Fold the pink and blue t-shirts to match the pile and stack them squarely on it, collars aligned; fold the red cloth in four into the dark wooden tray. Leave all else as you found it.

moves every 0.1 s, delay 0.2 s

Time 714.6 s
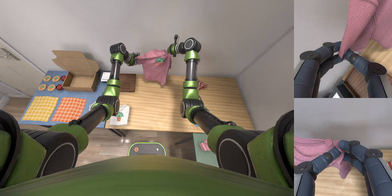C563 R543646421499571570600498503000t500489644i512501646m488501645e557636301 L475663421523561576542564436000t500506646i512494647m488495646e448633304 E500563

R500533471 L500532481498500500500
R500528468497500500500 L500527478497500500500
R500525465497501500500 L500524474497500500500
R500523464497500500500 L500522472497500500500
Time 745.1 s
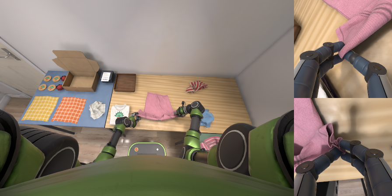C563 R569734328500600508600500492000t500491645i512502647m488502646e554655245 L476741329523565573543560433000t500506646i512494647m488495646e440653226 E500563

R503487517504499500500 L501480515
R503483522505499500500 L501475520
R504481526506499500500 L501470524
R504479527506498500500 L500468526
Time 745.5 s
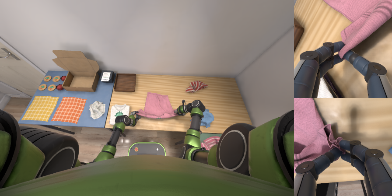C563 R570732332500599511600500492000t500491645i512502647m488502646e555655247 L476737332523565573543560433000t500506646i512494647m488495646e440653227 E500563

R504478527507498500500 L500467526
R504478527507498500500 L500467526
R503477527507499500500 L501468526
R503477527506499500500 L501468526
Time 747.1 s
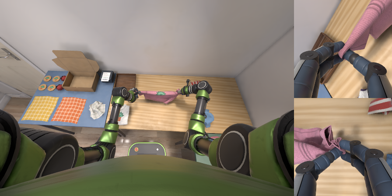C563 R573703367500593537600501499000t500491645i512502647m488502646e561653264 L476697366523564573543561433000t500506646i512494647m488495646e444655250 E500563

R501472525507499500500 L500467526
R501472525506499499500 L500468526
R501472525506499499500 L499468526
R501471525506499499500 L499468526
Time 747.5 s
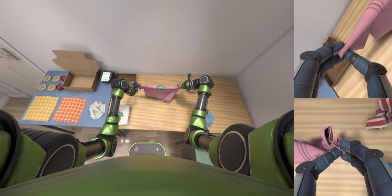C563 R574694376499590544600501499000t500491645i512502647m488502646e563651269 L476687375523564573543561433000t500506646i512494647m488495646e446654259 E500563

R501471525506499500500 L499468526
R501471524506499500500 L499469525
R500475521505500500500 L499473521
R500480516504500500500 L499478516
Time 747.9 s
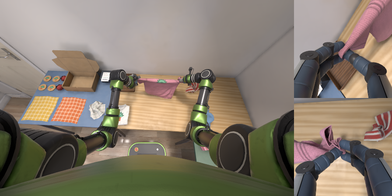C563 R574685384499587549600500501000t500491645i512502647m488502646e564650275 L476677383523564573543561433000t500506646i512494647m488495646e447652269 E500563

R500487509503500500500 L499486510
hold
R500497500
hold
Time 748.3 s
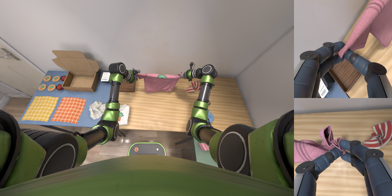C563 R574679389499585553600500501000t500491645i512502647m488502646e566648279 L476671388523564573543561433000t500506646i512494647m488495646e447649276 E500563

hold
hold
hold
hold
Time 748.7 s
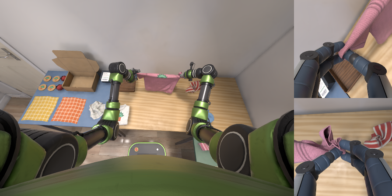C563 R575679390499585553600500501000t500491645i512502647m488502646e566648279 L476670389523564573543561433000t500506646i512494647m488495646e447649277 E500563

R499498498
hold
hold
hold
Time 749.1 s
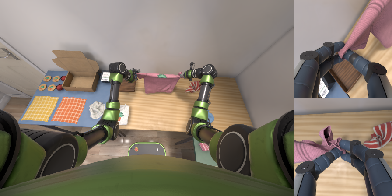C563 R575679390499585553600500501000t500491645i512502647m488502646e566648279 L476670389523564573543561433000t500506646i512494647m488495646e447649277 E500563

hold
hold
hold
hold
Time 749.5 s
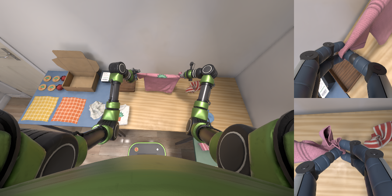C563 R574679390499585553600500501000t500491645i512502647m488502646e566648279 L476670389523564573543561433000t500506646i512494647m488495646e447649277 E500563

hold
hold
hold
hold
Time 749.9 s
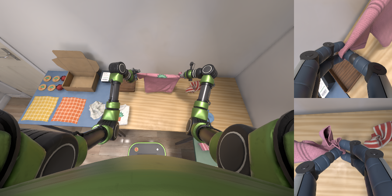C563 R574679390499585553600500501000t500491645i512502647m488502646e566648279 L476670389523564573543561433000t500506646i512494647m488495646e447649277 E500563

hold
hold
hold
hold
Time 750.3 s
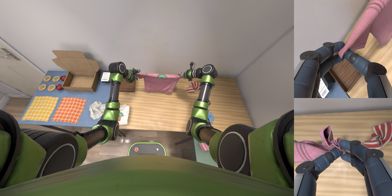C563 R574679390499585553600500501000t500491645i512502647m488502646e566648279 L476670389523564573543561433000t500506646i512494647m488495646e447649277 E500563

hold
hold
hold
R499506504501500500500 L499506504
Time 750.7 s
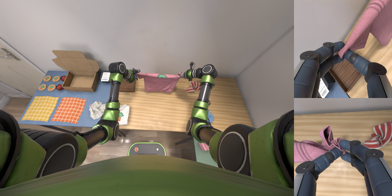C563 R574679390499585553600500501000t500491645i512502647m488502646e566648279 L476670389523564573543561433000t500506646i512494647m488495646e447649277 E500563

R499514508502500500500 L499514508
R499525512504500499500 L498524512
R499532513505500499500 L498531512
R499534508505500499500 L498533507
R499532500504500500500 L499531499500501500500
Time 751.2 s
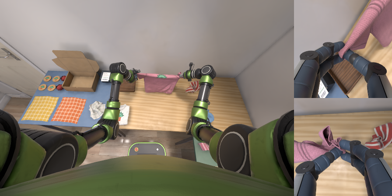C563 R574682392499584555600500501000t500491645i512502647m488502646e566647280 L476674391523564573543561433000t500506646i512494647m488495646e447649279 E500563

R500528487 L499528484
R500525476 L499525471
R500523468 L499524461
R500522465 L500523458
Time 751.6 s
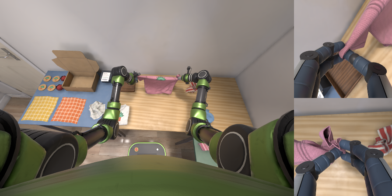C563 R574693393499581558600500501000t500491645i512502647m488502646e565648278 L476684392523564573543561433000t500506646i512494647m488495646e447649277 E500563

R500523466 L500524460
R500523467499500500500 L500525462
R499524469498500500500 L499525464
R500524468 L499525464
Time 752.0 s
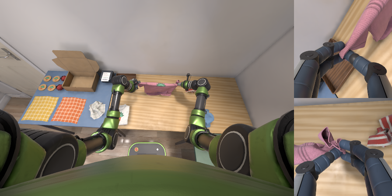C563 R574701384499581559600500501000t500491645i512502647m488502646e563651270 L476692380523564573542561433000t500506646i512494647m488495646e446653266 E500563

R500523468498500499500 L499525464
R500523467 L500525464
R499524468498500500500 L500526464
R500525468498500500500 L499526465
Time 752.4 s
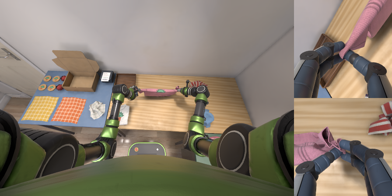C563 R575709374499582557600500501000t500491645i512502647m488502646e561653262 L476701369523564573542561433000t500506646i512494647m488495646e445654254 E500563

R500525469498500500500 L499527466
R500526469498500500500 L499527466
R500525470 L500527466
R500526469498500500500 L500528466
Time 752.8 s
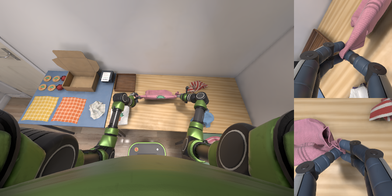C563 R575717364500583555600500501000t500491645i512502647m488502646e558654255 L476709358523564573542561433000t500506646i512494647m488495646e444655244 E500563

R500525470 L500528466
R499525470498500499500 L499529467
R500525471 L499529467
R500525472498500500500 L499530468
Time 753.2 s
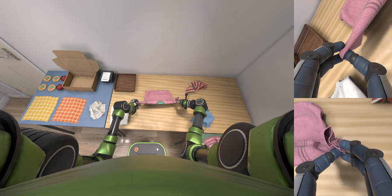C563 R575725354499584554600500501000t500491645i512502647m488502646e556655250 L476718348523564573542561433000t500506646i512494647m488495646e442654235 E500563

R500524473498500500500 L499530468
R500524474 L500530469
R500523474498500500500 L500530469
R500522475498500500500 L500530470
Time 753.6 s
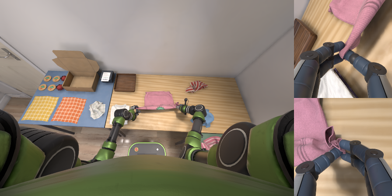C563 R575733346500585552600500501000t500491645i512502647m488502646e554655246 L476728338523564573542561433000t500506646i512495647m488495646e441653229 E500563

R500519479 L499527473
R499515483 L499521479
L499513487
R500504494
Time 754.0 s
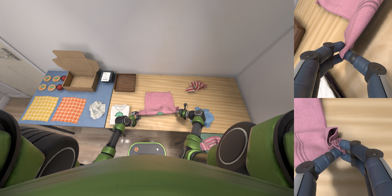C563 R575741338499586551600500501000t500491645i512502647m488502646e553655243 L476738329523564573542561433000t500506646i512495647m488495646e439652225 E500563

hold
R500500499
hold
hold
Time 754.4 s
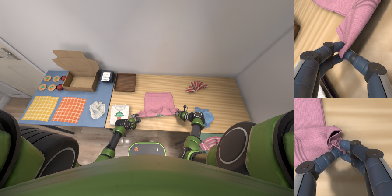C563 R575743335500586550600500501000t500491645i512502647m488502646e552655243 L476741326523564573542561433000t500506646i512495647m488495646e439652224 E500563

hold
Rt500525485i500480488m500482489 Lt500474483i500521488m500519489
Rt500509494i500496495m500498496 Lt500491493i500505495m500504496
Rt500490500i500516499m500516500 Lt500512499i500487499m500486500
Rt500483501i500521500m500522501 Lt500519500i500481500m500483501
Rt500480502i500523501m500523501 Lt500523501i500479501m500478501
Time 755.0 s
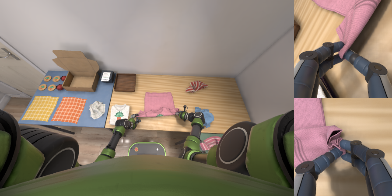C563 R575743336500586550600500501000t500491644i512504646m488504645e552655243 L476741326523564573542561433000t500506645i512494646m488495645e439652224 E500563

Rt500488501i500513501m500513501 Lt500514501i500487501m500487501
Rt500496500m500505500 Lt500505500i500495500m500494500
hold
Rt500501500i500499500m500499500 Lt500499500i500501500
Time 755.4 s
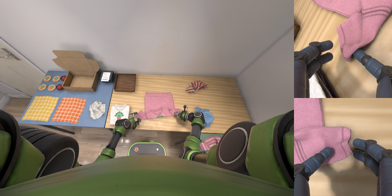C563 R575743336500586550600500501035t500473645i512525647m488526646e552655243 L476741326523564573542561433035t500527645i512474647m488475646e439652224 E500563

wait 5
R501497499 L499497498
R502494498 L497494495500499500500
R503488498499500500500 L496488492499498500500
R504481498497500500500 L496483492498496498500
R505476499495500500500 L498478495496494497500
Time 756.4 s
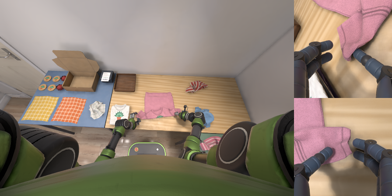C563 R575742335500587550600500501034t500474645i512525646m488525646e552655242 L476740325523564573543561433034t500526645i512475647m488475647e439652223 E500563

R505473500494500500500 L499475497495492496500
R504472502493500500500 L500474500494491495500
R504471504493500500500 L501473501494490495500
R503470505493500500500 L501473501494490494500
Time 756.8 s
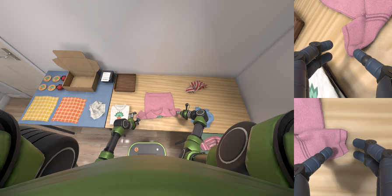C563 R577735335499589546600500501034t500474645i512525646m488525646e552655242 L475733324520567571549556433034t500526645i512475647m488475647e438651219 E500563

R503469506492500500500 L501473502494490494500
R502471507493500500500 L501475502495491495500
R501475507494500500500 L501478503495492496500
R500482505496500500500 L501484502497495497500
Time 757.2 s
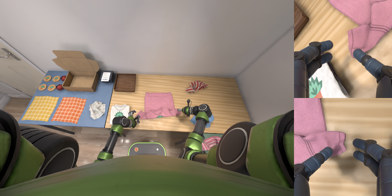C563 R578726337500592538600500501034t500474645i512525646m488525646e552655243 L475725324517571569560548436034t500526645i512475647m488475647e438650217 E500563

L501491501498497498500
L500496500
hold
hold
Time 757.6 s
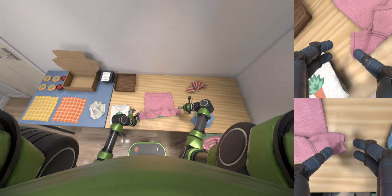C563 R578720338500594534600500501034t500474645i512525646m488525646e554655245 L475720325515573567565544438034t500526645i512475647m488475647e437650217 E500563

R500500504499500500500t500498500i500502500m500502500 L501503507498498499500t500502500i500498500m500498500
R500502510498500500500 L502508515496495498500
R499503520496500500500i500502500 L505514528493490497500m500499500
R498505527495500501500 L507517537490487497500
R497504531494500501500 L509517543488485496500
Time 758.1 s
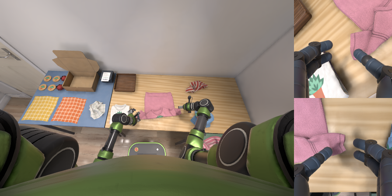C563 R578720340500594533600500501036t500473645i512526647m488526647e555655247 L476721327514574566566542438037t500528645i512474647m488473647e438651219 E500563

R497503532494500501500 L510516545487485496500
R495501532494500501500 L510513544487484496500
R494499532494500501500 L510509544487484496500
R492498532494500500500 L511505543487484496500
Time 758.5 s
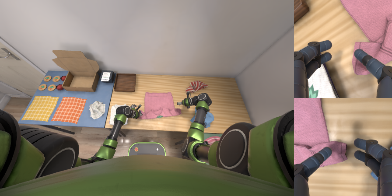C563 R577722348499596527600501501038t500472645i512527647m488527647e559654256 L478727339508581558577532445038t500528645i512473647m488473647e441654234 E500563

R491496532494500500500 L512501542487485496500
R490495532494500500500 L513498541486485496500
R488493532495500500500 L513494541486485496500
R487491531495500500500 L513490540486484496500
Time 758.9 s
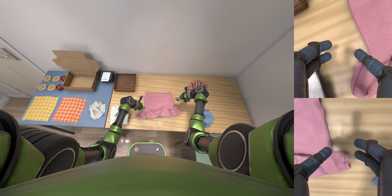C563 R575722359499598520600501501038t500472645i512527647m488527647e563652268 L481730353502588547587521456038t500528645i512473647m488473647e446655253 E500563

R485490530494500500500 L514487539487484497500
R484488529494500500500 L515483537486485497500
R483487528494500500500 L515480535486485497500
R481486528494500500500 L515476534486485497500
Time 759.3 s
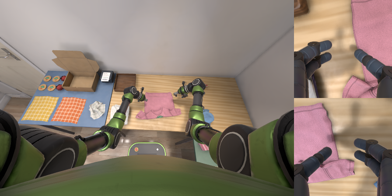C563 R571720369499599514600501501038t500472645i512527647m488527647e565648280 L485728365499594533594512469038t500528645i512473647m488473647e450651271 E500563

R480485527494500499500 L516473532486485497500
R478483526494500499500 L516469530486485497500
R478482524495500499500 L516467528486486497500
R480483521496500499500 L514469523488488497500
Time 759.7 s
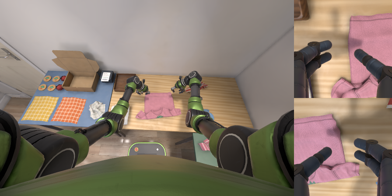C563 R565716378499600507600501500038t500472645i512527647m488527647e565642291 L490721376498598517599505484038t500528645i512473647m488473647e454644288 E500563

R484486516497500500500 L511474517491490498500
R490491509498500500500 L507482509494494499500
hold
hold
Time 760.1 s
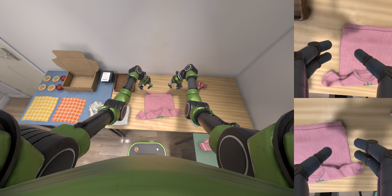C563 R559711385500600501600500500038t500472645i512527647m488527647e563636300 L495712384500600503600501498038t500528645i512473647m488473647e458635301 E500563

hold
hold
R499499499
R499501499 L499501499
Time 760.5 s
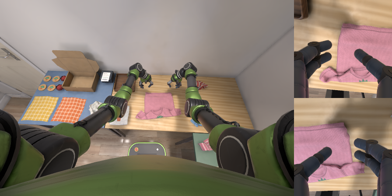C563 R558710386500600500600500500038t500472645i512527647m488527647e563635302 L496710385500600500600500500038t500528645i512473647m488473647e458633303 E500563

R499506499e500504504 L499506499e500505502
R499514498e500513503 L499514499e500514502
R499523498e500521504 L499524498e500522502
R499531498e500524505 L499531498e500524504
